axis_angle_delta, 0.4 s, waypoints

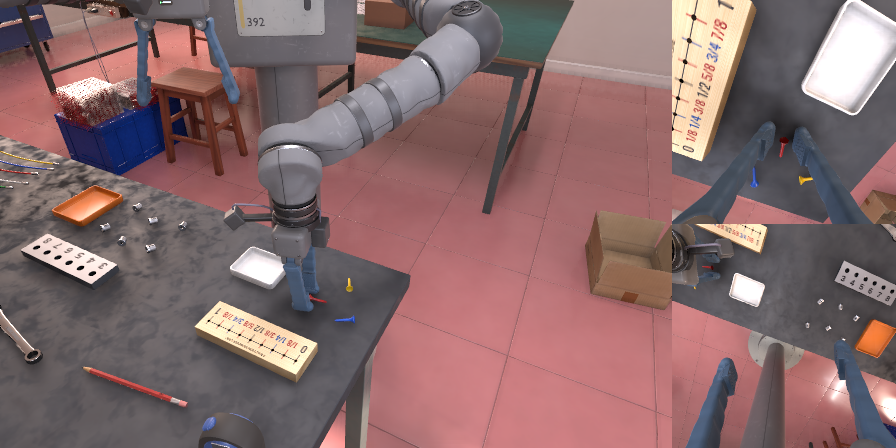R 393 -137 287, 0 0 -100, 0 -100 0, 124. L 571 34 15, 1 4 -100, -96 27 0, 24. Camera 1103 52 562, -79 5 -61, 6 100 0

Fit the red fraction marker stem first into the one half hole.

right position: 0.0 0.0 0.0
left position: 0.0 0.0 -0.2; gripper: 0.9
